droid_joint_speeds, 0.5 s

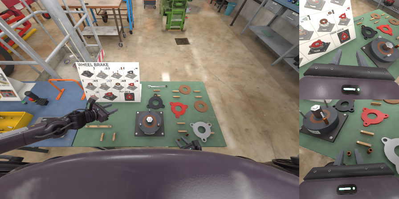R joints 17 70 -112 124 54 -21 -143, 254 -185 37, 68 30 -67, 41 -91 0, 32. L joints -4 87 -44 123 3 -5 -120, 430 228 137, 64 -50 -59, -62 -79 0, 46. Torso joints 891. Base. Head 0 57. Camera 123 0 708, 54 0 -84, 0 -100 0

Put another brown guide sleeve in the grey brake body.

[0.00, -0.04, 0.00, -0.04, -0.01, -0.01, 0.02, 1.00, 0.00, 0.00, 0.00, 0.00, 0.00, 0.00, 0.00, 0.58, 0.000, 0.000, 0.000, 0.000, 0.00, 0.00]
